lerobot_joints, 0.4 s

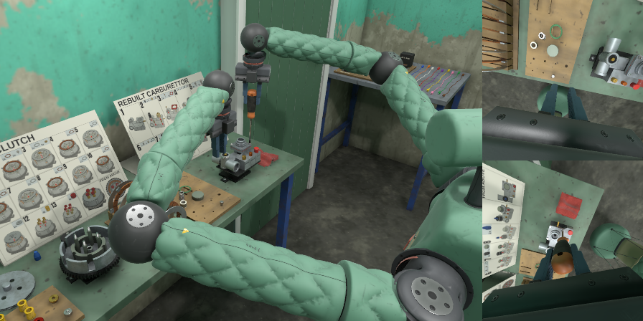R joints 117 40 -93 93 111 -103 -65, 780 -181 1110, 1 0 -100, -87 -50 -1, 31. L joints 104 32 -82 101 -75 102 -109, 732 44 1027, 0 0 -100, 0 -100 0, 21. Torso joints 451. Base. Camera 49 835 1626, 52 -68 -52, -79 -61 2
{"right_j1.pos": 116.9, "right_j2.pos": 39.5, "right_j3.pos": -92.7, "right_j4.pos": 92.9, "right_j5.pos": 111.0, "right_j6.pos": -102.7, "right_j7.pos": -64.5, "right_grip.pos": 28, "left_j1.pos": 104.0, "left_j2.pos": 31.6, "left_j3.pos": -81.7, "left_j4.pos": 100.7, "left_j5.pos": -75.5, "left_j6.pos": 102.5, "left_j7.pos": -108.6, "left_grip.pos": 19, "t1.pos": 451.1, "forward.pos": 0.0, "left.pos": 0.0, "turn_left.pos": 0.0}

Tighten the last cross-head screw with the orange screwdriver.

{"right_j1.pos": 120.8, "right_j2.pos": 39.4, "right_j3.pos": -98.4, "right_j4.pos": 93.3, "right_j5.pos": 113.7, "right_j6.pos": -99.6, "right_j7.pos": -16.7, "right_grip.pos": 0, "left_j1.pos": 104.0, "left_j2.pos": 31.6, "left_j3.pos": -81.7, "left_j4.pos": 100.6, "left_j5.pos": -75.5, "left_j6.pos": 102.5, "left_j7.pos": -108.7, "left_grip.pos": 19, "t1.pos": 450.7, "forward.pos": 0.0, "left.pos": 0.0, "turn_left.pos": 0.0}
